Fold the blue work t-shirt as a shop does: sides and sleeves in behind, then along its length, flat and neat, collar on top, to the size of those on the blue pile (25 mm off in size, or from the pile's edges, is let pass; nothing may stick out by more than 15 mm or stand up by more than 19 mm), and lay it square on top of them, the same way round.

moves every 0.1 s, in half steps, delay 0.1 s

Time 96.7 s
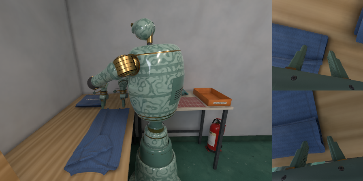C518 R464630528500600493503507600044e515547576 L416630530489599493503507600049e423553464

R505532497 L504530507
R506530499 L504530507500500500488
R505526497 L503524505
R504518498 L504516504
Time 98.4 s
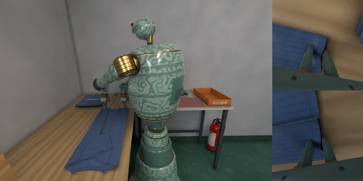C518 R465639528499600493503507600018e516552574 L417638533490599493503507600018e430557469

R503504505500500500494 L500506504501500502493
R503504505 L500506504
R503504505500500500494 L500506504500500500494
R500504504501500497494 L500506504500500500494
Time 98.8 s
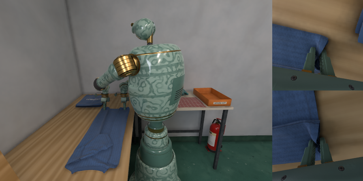C518 R465638529499600493503507600007e516552574 L417638534489599493503507600005e431557470

R501506506 L500506504
R501506506 L500506504
L500506504
R501506506 L500506504502500499490
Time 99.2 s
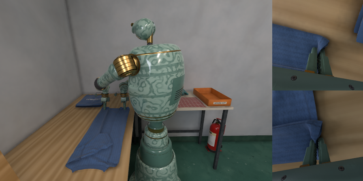C518 R465638529500600493503507600007e516552574 L417638534489599493503508600005e432556471

hold
R502506504
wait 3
R502498504 L498500501
R502488504 L498490501
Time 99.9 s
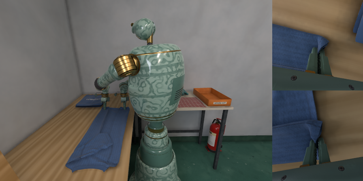C518 R465638529500600493503507600007e516552574 L417638535490599493503507600004e432556471

R502474504503500501500 L499474503503500501500
R501460502504500500500 L499460503
R501452502504500500500 L501454502504500500500
R501450502504500500500 L501452502506500499500
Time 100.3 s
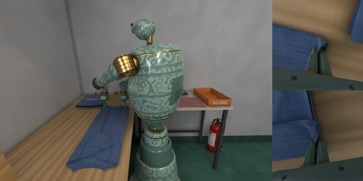C518 R465633530500600494503506600005e516548576 L417633535489599494503506600004e429554469

R502452504506500499500 L500452504506500499500
R502454504506500499500 L500454504506500499500
R501462502 L502462504
R501474502504500498500 L501474502503500501500
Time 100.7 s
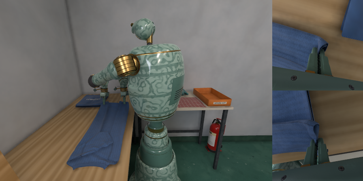C518 R465623531499600498503502600005e515542578 L417623536489599499503502600004e423550466

R501488502 L500486500502500499500
L500496500
hold
hold
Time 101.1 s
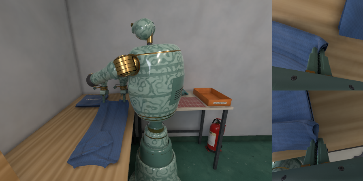C518 R465620531500600500503500600005e514539578 L417620536490599500503500600004e421548464

hold
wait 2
R502498499
R502490499 L500492500
R501480502503500501500 L501480502503500501500
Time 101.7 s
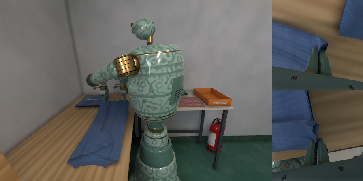C518 R465620531500600500503500600005e514539578 L417620536490599500503500600004e422548465

R501466502 L500464504
R502454504504500500500 L500452504504500500500
R501440506506502499500 L501440506506500499500
R501432506506500499500 L502430508506500499500
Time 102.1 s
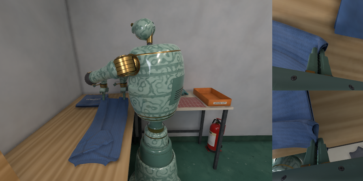C518 R465612532500600503503497600005e514535579 L417612537490599503503498600004e420545464

R501426506506500499500 L503426510506500499500
R503426510508500498500 L501424511509500500500
R503426510508500498500 L501426511509500500500
R500426509509500500500 L501426511509500500500
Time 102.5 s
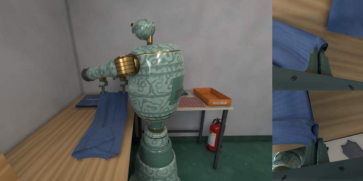C518 R465597534500600508503492600005e514524580 L417597539490599508503492600004e416537462

R501424511509500500500 L501424511508500498500
R504426512508500498500 L502424513509500500500
R504426512508500498500 L502426513509500500500
R502426513509500500500 L502426513509500500500
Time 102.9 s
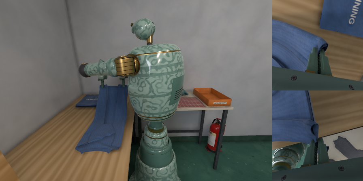C518 R465582537500599513503487599005e514513580 L417582542490598514503486599004e414530461

R501426511509500500500 L502426513509500500500
R501426511508500498500 L502424513509500500500e499470503
R501426511508500498500 L501426511509500500500
R501426511509500500500 L501428511509500500500
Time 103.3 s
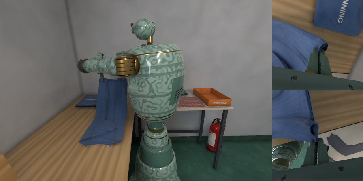C518 R465566539500598519503481598005e516502579 L417566544490597520503480598004e413523461

R502434508509500500500 L502434508509500500500
R503446505508500498500 L504444507506500499500
R502462504 L500460504504500500500
R501474502 L500474504
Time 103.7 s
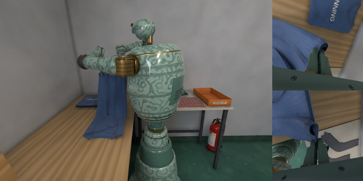C518 R466554541501597525503475597005e518492577 L417554546490596525503475597004e413516461

R501488502502500499500 L501488502502500499500
L501494502
hold
hold
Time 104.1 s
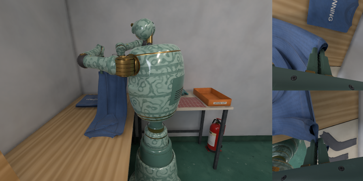C518 R465551541501597526502474597005e518490576 L417551546491596526503474597004e414515461

R502498499
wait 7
R500514491 L500512491
R498530483501500502500 L497530481
R495548471 L495548471503500501500
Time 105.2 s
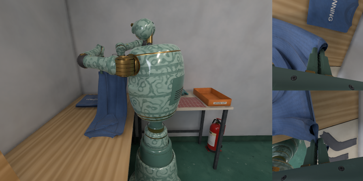C518 R465552541501597526503474597005e518490575 L417552546491596526503474597004e413515460

R492558466 L492560466
R493564463502500499500 L492566462
R494564465 L495564462
R494554470 L496552469
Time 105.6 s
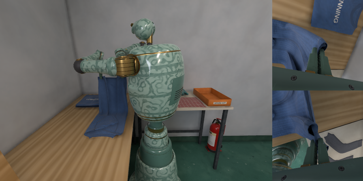C518 R464564534501596527503473596005e511497573 L416564539490596527503473596004e409523453

R496538478503500501500 L497538477
R498520487 L498520487502500499500
R502506495500500500500
hold
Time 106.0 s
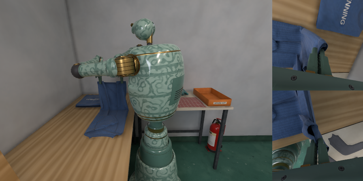C518 R463573530501596528503472596005e505502570 L415573534491596527503473596004e408529447

L503498501
hold
hold
hold
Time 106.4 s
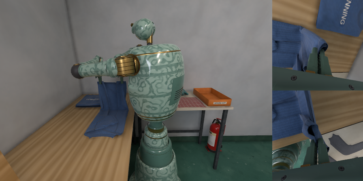C518 R463573529501596528503472596005e505502571 L415573535491596528503472596004e408529447

B497503500
B493509500
R501498497 B488516500
B484522500
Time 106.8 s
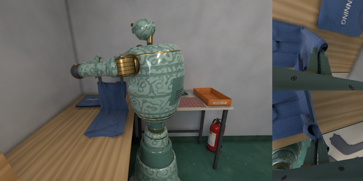C518 R463573527501596527503473596005e505502569 L415573532491596527503473596004e408529445

B480526500
B477531500
B474535500
B471538501
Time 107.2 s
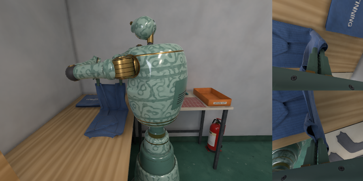C518 R463573513501596527503473596005e505502556 L414573518491596528503473596004e407529432

B470539501
B469540500
B469540500
B470539500
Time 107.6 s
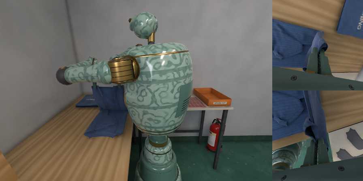C518 R462573491501596528503472596005e504502535 L413573496491596528503472596004e406529412

B472537501
B474535500
B477530500
B481526500
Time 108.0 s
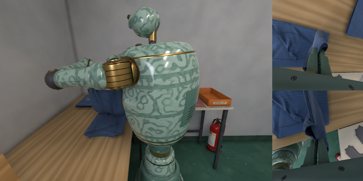C518 R461572472501596528502472596005e503502516 L413572477491596528503472596004e406529392

B485520501
B489514500
B494508500
hold
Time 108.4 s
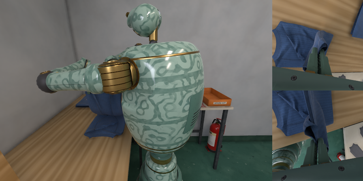C518 R461572462501596528502472596005e503502504 L412572467491596528503472596004e406529381

hold
hold
hold
hold
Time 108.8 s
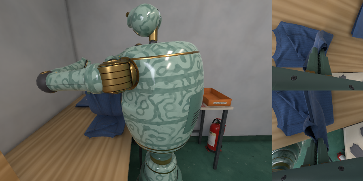C518 R461573463501596527502473596005e503502504 L412573467491596528503473596004e405529380

hold
hold
hold
hold
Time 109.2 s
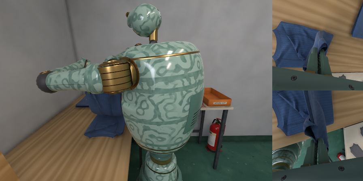C518 R461573462501596528502472596005e503502504 L412573467491596528503472596004e405529380

hold
R501506497 L501506497
R501514493 L501514493
R500526487502500499500 L502526486503500501500
R500536482504500500500 L502536481
R503548479 L500548478504500500500
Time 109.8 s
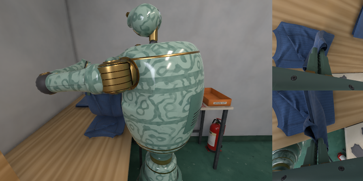C518 R461576461501596528502472596005e501504503 L413575466491595528503472596004e405531378

R504556476503500501500 L502556477
R502558477504500500500 L502558477504500500500
R500560478 L502560477
R502560477503500501500 L501560475504500500500
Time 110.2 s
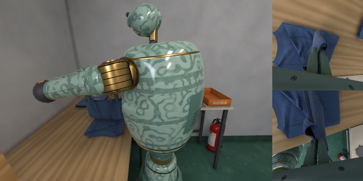C518 R461587457501595531502469595005e496511499 L413587462491595531503469595004e405538372

R500560478503500501500 L500562478504500500500
R499560480504500500500 L500560478
R499562480 L499562480503500501500
R500562482503500501500 L499562480
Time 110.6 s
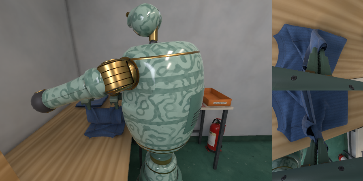C518 R461600452501594533503467594005e491519493 L413600457491594533503467594004e406546366

R500562482503500501500 L500562482503500501500
R500562482 L500562482503500501500
R500562482503500501500 L500562482504500500500
R501562484 L500562482
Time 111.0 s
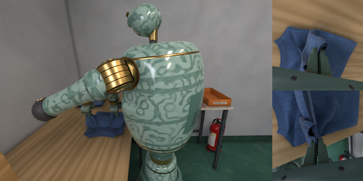C518 R461613448501594535503465594005e488529488 L412613453491593535503466594004e408553362

R501560484503500501500 L500560482503500501500
R500554487 L499554485503500501500
R499546489503500501500 L501544488
R501532493 L501532493503500501500
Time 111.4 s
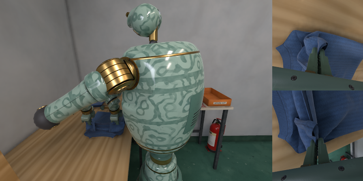C518 R461625445501593537503463593005e486538482 L412625450491593537503464593004e411560358

R502520495 L502520495
R501510497 L501510497
hold
L500500500
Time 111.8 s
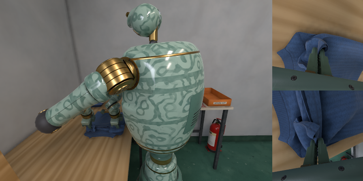C518 R461631444501593537503463593005e486541480 L412630449490592538503463593004e412562357

hold
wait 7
R501490502 L502490504
R501478506 L501478506
R502464513 L502462513
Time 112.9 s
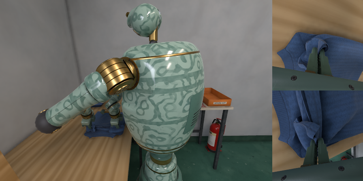C518 R461630444501593537503463593005e486541480 L412630449490592538503463593004e412562357

R502450517497500499500 L502450517
R503436523 L502436526
R502428530497500499500e515452544 L503428532
R502424535498500501500 L503424537
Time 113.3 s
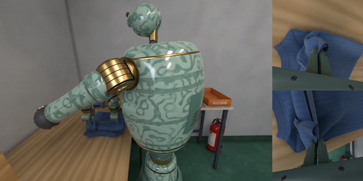C518 R461620447501593536503464593005e487533485 L412620452490592538503462593004e410558359

R503426537497500499500 L501426538502500499500e486460534
R503428538497500499500 L502426539504500498500
R502430541497500499500 L502428541506500499500
R502430546497500499500 L502430546507500501500
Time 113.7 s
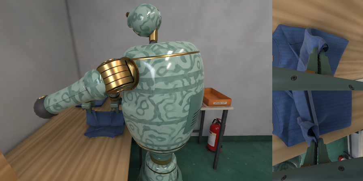C518 R461605455501594534503466594005e492522495 L413605460491592538503462592004e407550366

R502432550497500499500 L501432551509500500500
R503434552 L501434555509500500500
R504436554498500501500 L501436555509500500500
R503436556497500499500 L502436557509500500500
